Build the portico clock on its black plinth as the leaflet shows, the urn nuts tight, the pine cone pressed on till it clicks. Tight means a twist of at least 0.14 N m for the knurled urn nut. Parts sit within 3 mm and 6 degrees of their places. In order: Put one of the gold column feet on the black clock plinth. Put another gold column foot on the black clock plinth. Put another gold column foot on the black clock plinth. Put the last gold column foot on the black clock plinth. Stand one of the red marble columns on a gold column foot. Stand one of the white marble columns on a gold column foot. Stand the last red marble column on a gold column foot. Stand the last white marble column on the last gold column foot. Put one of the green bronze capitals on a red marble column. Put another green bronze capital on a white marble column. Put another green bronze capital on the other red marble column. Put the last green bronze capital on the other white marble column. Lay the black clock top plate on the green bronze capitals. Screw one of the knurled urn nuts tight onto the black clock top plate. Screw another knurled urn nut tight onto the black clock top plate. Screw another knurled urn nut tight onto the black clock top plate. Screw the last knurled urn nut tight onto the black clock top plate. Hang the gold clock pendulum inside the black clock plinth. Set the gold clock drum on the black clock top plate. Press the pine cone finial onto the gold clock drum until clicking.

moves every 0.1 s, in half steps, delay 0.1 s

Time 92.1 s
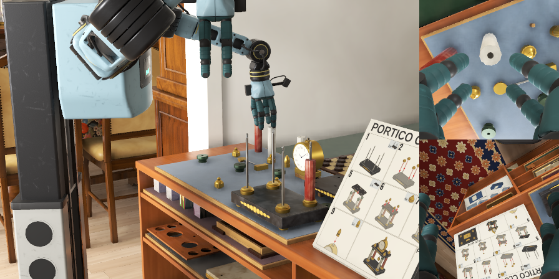C515 R501546555500600500502500600112t519434631i519566631m481566631r481434631e470520491 L540624763510600501513499401039t519527631i519473631m481473631r481527631e468540740

L499520497
L498512499
hold
hold
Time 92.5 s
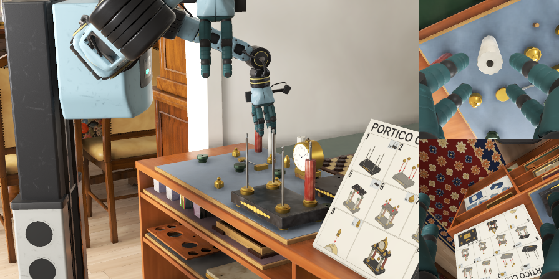C515 R500546555500600500502500600112t519434631i519566631m481566631r481434631e470520491 L541628764510599501511500401039t519527631i519473631m481473631r481527631e469541740

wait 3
L497496496
L498496495
hold
hold
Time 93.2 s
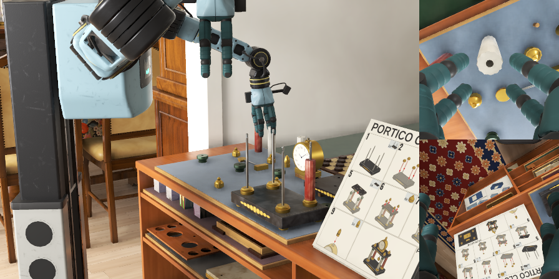C515 R500546555500600500502500600112t519434631i519566631m481566631r481434631e470520491 L541627763510599501511500401039t519527631i519473631m481473631r481527631e469541740

hold
Lt499489500i500511500m500511500r500489500
hold
Lt500488500i500512500m500511500r500489500
Lt500493497i500512496m500512496r500488496
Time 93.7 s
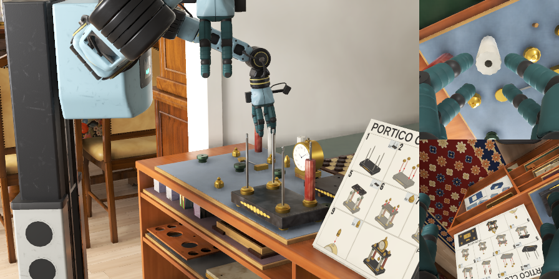C515 R501546555500600500502500600112t519434631i519566631m481566631r481434631e470520491 L541627763510599501511500401022t518518631i519481631m481481631r481519631e469541740

Lt500482492i500528487m500527487r500473487
Lt500473485i500540473m500537475r500463475
Lt500475486i500538475m500529480r500472480
L498496499t500475487i500537476m500525483r500475483
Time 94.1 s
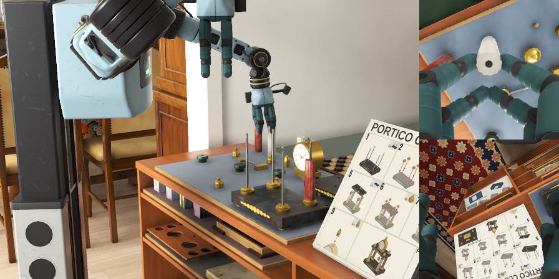C515 R501546555500600500502500600112t519434631i519566631m481566631r481434631e470520491 L541628763510599501511500401015t518515630i519484630m481495626r481505626e469541740

L498484499t500477489i500536478m500523485r500477485
L497462496i500535479r500478486
L495444484t500478490m500522486
L494434460i500534480m500521487r500479487
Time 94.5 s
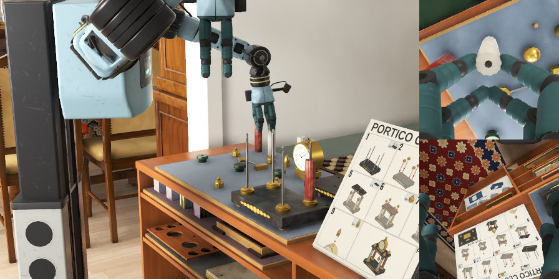C515 R501546555500600500502500600112t519434631i519566631m481566631r481434631e470520491 L541624763511599501511500401015t518515630i519484630m481495626r481505626e466540740

L493432433t500479490i500533481r500480487
L490430408499498502500m500520488r500480488
L490432392t500480491i500532482r500481489
L489432385499496502500i500532483m500519489
